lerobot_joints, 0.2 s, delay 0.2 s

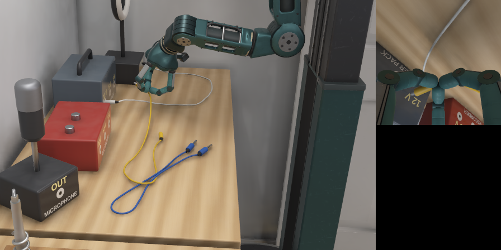R joints -2 -16 116 -42 -73 -93, 388 -63 65, 38 -1 -93, -24 96 -11, 4, tips 0 -10 136, 9 5 134, -9 5 137. Torso joints 841. Base. Camera 297 1337 649, -2 -90 -44, -100 1 3
{"j1.pos": -2.1, "j2.pos": -15.8, "j3.pos": 116.3, "j4.pos": -42.5, "j5.pos": -72.7, "j6.pos": -92.7, "grip.pos": 2, "thumb_x.pos": 0.0, "thumb_y.pos": -9.8, "thumb_z.pos": 136.4, "index_x.pos": 8.9, "index_y.pos": 5.1, "index_z.pos": 134.0, "middle_x.pos": -9.0, "middle_y.pos": 5.2, "middle_z.pos": 136.7, "t1.pos": 840.7, "forward.pos": 0.0, "left.pos": 0.0, "turn_left.pos": 0.0}

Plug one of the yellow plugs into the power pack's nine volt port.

{"j1.pos": 15.6, "j2.pos": -5.0, "j3.pos": 104.8, "j4.pos": -33.2, "j5.pos": -64.8, "j6.pos": -119.3, "grip.pos": 0, "thumb_x.pos": 0.0, "thumb_y.pos": -6.7, "thumb_z.pos": 134.2, "index_x.pos": 9.5, "index_y.pos": 5.8, "index_z.pos": 133.6, "middle_x.pos": -5.0, "middle_y.pos": 3.2, "middle_z.pos": 133.8, "t1.pos": 840.7, "forward.pos": 0.2, "left.pos": 0.0, "turn_left.pos": 0.0}
